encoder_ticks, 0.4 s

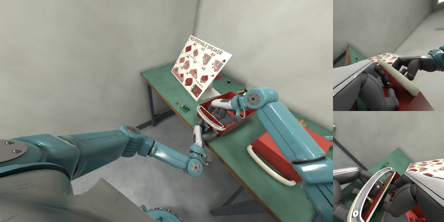R joints 72 9 -51 71 59 -70 -17, 615 8 50, 1 1 -100, 48 87 1, 8, tips 14 32 123, 15 66 125, 7 45 63. L joints 55 10 -96 77 119 87 14, 582 -2 39, 83 -55 10, -51 -82 -25, 10, tips 18 -30 106, 18 -65 107, 6 -44 71. Torso joints 205. Base. Head 29 46. Camera 182 38 478, 61 33 -72, 48 -88 0
2868,2153,1467,2853,2720,1248,1855,8,14,32,123,15,66,125,7,45,63,2678,2163,953,2926,3406,3043,2207,10,18,-30,106,18,-65,107,6,-44,71,205,0,0,2048,2376,2574

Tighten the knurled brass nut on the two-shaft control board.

2861,2150,1462,2844,2718,1252,1850,0,21,75,99,25,22,100,7,45,63,2679,2162,960,2938,3413,3042,2202,10,18,-29,106,18,-65,107,6,-43,74,204,0,0,2048,2376,2574
